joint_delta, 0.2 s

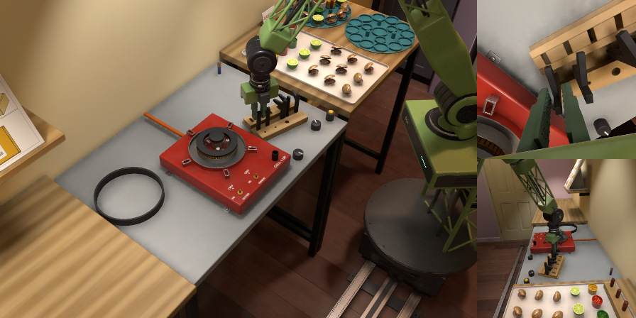R joints -1 30 119 0 31 72, 721 17 883, 0 0 -100, -94 -33 0, 17. Torso joints 545. Base. Camera 847 1260 1998, -3 -69 -72, -100 5 0

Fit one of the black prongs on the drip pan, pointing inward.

R499501500493500508483 B500500500
